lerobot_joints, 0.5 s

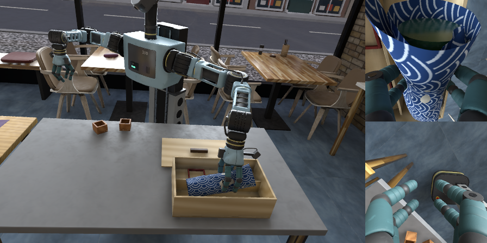R joints 114 99 -105 130 -87 99 26, 331 -378 160, -1 0 -100, -100 -9 1, 27, tips 18 -21 131, 19 21 131, -19 21 131, -19 -21 131. L joints 111 96 -112 72 -92 73 16, 391 685 107, 23 11 -97, 74 62 25, 49, tips 18 34 130, 19 -31 130, -19 -35 132, -19 36 131. Torso joints 655. Base. Camera 1020 904 704, -72 -49 -50, -60 80 8
{"right_j1.pos": 114.4, "right_j2.pos": 99.0, "right_j3.pos": -105.2, "right_j4.pos": 129.6, "right_j5.pos": -87.0, "right_j6.pos": 99.5, "right_j7.pos": 26.4, "right_grip.pos": 24, "right_thumb_x.pos": 18.4, "right_thumb_y.pos": -21.3, "right_thumb_z.pos": 130.8, "right_index_x.pos": 18.6, "right_index_y.pos": 21.5, "right_index_z.pos": 130.8, "right_middle_x.pos": -18.6, "right_middle_y.pos": 21.3, "right_middle_z.pos": 131.2, "right_ring_x.pos": -18.6, "right_ring_y.pos": -21.0, "right_ring_z.pos": 130.7, "left_j1.pos": 111.1, "left_j2.pos": 96.3, "left_j3.pos": -112.3, "left_j4.pos": 72.1, "left_j5.pos": -92.4, "left_j6.pos": 72.9, "left_j7.pos": 15.9, "left_grip.pos": 44, "left_thumb_x.pos": 18.3, "left_thumb_y.pos": 34.3, "left_thumb_z.pos": 130.1, "left_index_x.pos": 18.6, "left_index_y.pos": -30.8, "left_index_z.pos": 130.3, "left_middle_x.pos": -18.6, "left_middle_y.pos": -35.1, "left_middle_z.pos": 131.6, "left_ring_x.pos": -18.6, "left_ring_y.pos": 36.0, "left_ring_z.pos": 130.7, "t1.pos": 655.2, "forward.pos": 0.0, "left.pos": 0.0, "turn_left.pos": 0.0}

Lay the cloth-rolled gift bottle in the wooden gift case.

{"right_j1.pos": 114.4, "right_j2.pos": 99.1, "right_j3.pos": -105.2, "right_j4.pos": 129.6, "right_j5.pos": -87.1, "right_j6.pos": 99.4, "right_j7.pos": 26.3, "right_grip.pos": 24, "right_thumb_x.pos": 18.4, "right_thumb_y.pos": -21.7, "right_thumb_z.pos": 130.4, "right_index_x.pos": 18.6, "right_index_y.pos": 21.6, "right_index_z.pos": 130.8, "right_middle_x.pos": -18.6, "right_middle_y.pos": 21.5, "right_middle_z.pos": 131.3, "right_ring_x.pos": -18.6, "right_ring_y.pos": -20.9, "right_ring_z.pos": 130.8, "left_j1.pos": 106.6, "left_j2.pos": 95.6, "left_j3.pos": -117.5, "left_j4.pos": 69.8, "left_j5.pos": -85.0, "left_j6.pos": 63.0, "left_j7.pos": 13.0, "left_grip.pos": 30, "left_thumb_x.pos": 18.3, "left_thumb_y.pos": 5.0, "left_thumb_z.pos": 121.6, "left_index_x.pos": 18.6, "left_index_y.pos": 9.9, "left_index_z.pos": 112.7, "left_middle_x.pos": -18.6, "left_middle_y.pos": 12.8, "left_middle_z.pos": 109.7, "left_ring_x.pos": -18.6, "left_ring_y.pos": -9.5, "left_ring_z.pos": 112.6, "t1.pos": 655.4, "forward.pos": 0.0, "left.pos": 0.1, "turn_left.pos": 0.0}
